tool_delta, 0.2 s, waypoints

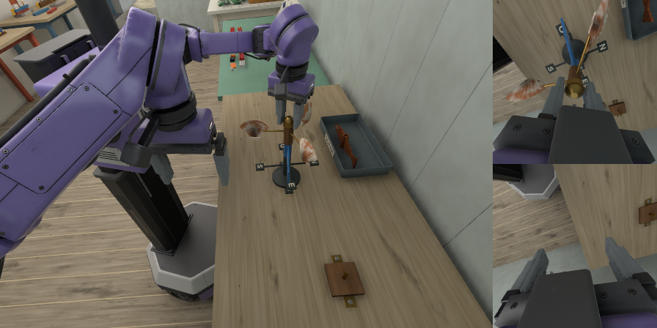R -116 312 281, 0 100 0, 100 0 -10, 94. L 78 378 511, 0 100 0, 85 0 -52, 33. Base. Camera 1402, -6 72 69, 100 8 0

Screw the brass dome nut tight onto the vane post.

R500500500500500500500 L500500495500500499516 B500500501
